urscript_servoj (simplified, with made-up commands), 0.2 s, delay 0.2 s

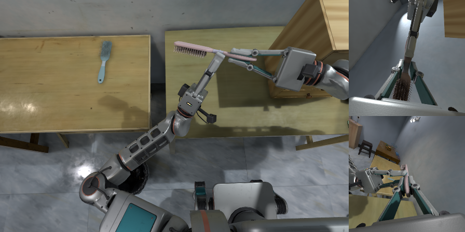R joints 98 20 -68 107 -132 39 -24, 603 166 1148, 37 92 -14, 70 -17 69, 10. L joints 55 59 -57 122 -85 -52 -106, 608 210 1130, 55 -45 70, 62 -35 -70, 21. Torso joints 178. Camera 294 346 1649, 27 -1 -96, -3 -100 0
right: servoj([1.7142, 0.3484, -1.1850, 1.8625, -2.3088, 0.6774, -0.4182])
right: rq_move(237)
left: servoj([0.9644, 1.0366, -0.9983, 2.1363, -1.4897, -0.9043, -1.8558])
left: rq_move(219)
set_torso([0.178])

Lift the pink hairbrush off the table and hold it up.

right: servoj([1.7119, 0.3477, -1.1837, 1.8637, -2.3179, 0.6785, -0.4128])
right: rq_move(253)
left: servoj([0.9609, 1.0310, -0.9966, 2.1356, -1.4863, -0.9103, -1.8556])
left: rq_move(149)
